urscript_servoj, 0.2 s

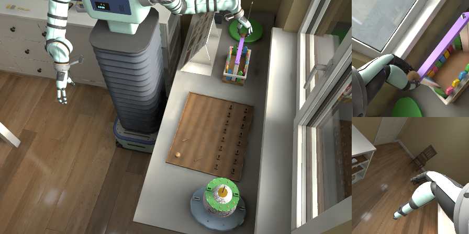R joints 33 14 -25 115 57 -133 87, 455 -100 365, 0 0 -100, 100 0 0, 81, tips 13 -10 103, 18 89 104, 3 90 105. L joints -40 1 92 91 75 -74 -6, -232 623 205, 0 0 -100, -22 -97 0, 24, tips 13 -22 104, 17 -58 105, 3 -58 105. Torso joints 439. Base. Camera 1093 557 1405, -50 -14 -85, -22 98 -3
servoj([0.5720, 0.2485, -0.4405, 2.0027, 0.9876, -2.3214, 1.5109]) # right
rq_move(0) # right
set_thumb([0.013, -0.010, 0.103]) # right
set_index([0.018, 0.089, 0.104]) # right
set_middle([0.003, 0.090, 0.105]) # right
servoj([-0.6934, 0.0152, 1.6054, 1.5968, 1.3013, -1.2993, -0.1061]) # left
rq_move(180) # left
set_thumb([0.013, -0.022, 0.104]) # left
set_index([0.017, -0.058, 0.105]) # left
set_middle([0.003, -0.058, 0.105]) # left
set_torso([0.439])
set_base([0.000, 0.000, 0.0000])

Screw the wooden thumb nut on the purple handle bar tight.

servoj([-0.7090, 0.0313, 1.5976, 1.5660, 1.3599, -1.3089, -0.1780]) # left
rq_move(228) # left
set_thumb([0.013, -0.029, 0.103]) # left
set_index([0.017, -0.052, 0.104]) # left
set_middle([0.003, -0.055, 0.105]) # left
set_base([0.000, 0.000, 0.0001])
